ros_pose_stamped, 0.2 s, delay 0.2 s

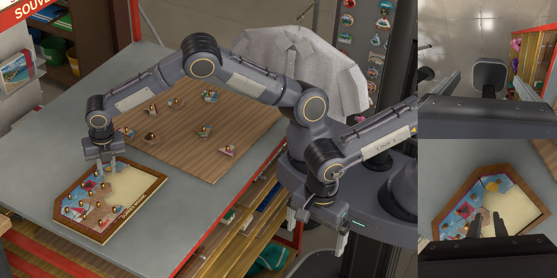R 442 -604 68, -5 -8 -100, -83 56 0, 23. L 441 66 236, 0 0 -100, 0 -100 0, 110. Base. Camera 1308 477 1281, -60 -49 -63, -62 78 -1
right_pose: {position: {x: 0.4421, y: -0.6042, z: 0.0683}, orientation: {x: 0.468, y: -0.882, z: 0.025, w: 0.043}}
right_gripper: {position: 0.0235}
left_pose: {position: {x: 0.4407, y: 0.0657, z: 0.2359}, orientation: {x: -1.000, y: 0.000, z: 0.001, w: 0.001}}
left_gripper: {position: 0.1100}
base: {forward: 0.0000, left: 0.0000, turn_left: 0.000}

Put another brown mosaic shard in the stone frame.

right_pose: {position: {x: 0.3444, y: -0.6211, z: 0.0759}, orientation: {x: 0.360, y: -0.932, z: 0.012, w: 0.028}}
left_pose: {position: {x: 0.4405, y: 0.0655, z: 0.2360}, orientation: {x: -1.000, y: 0.000, z: 0.000, w: 0.000}}
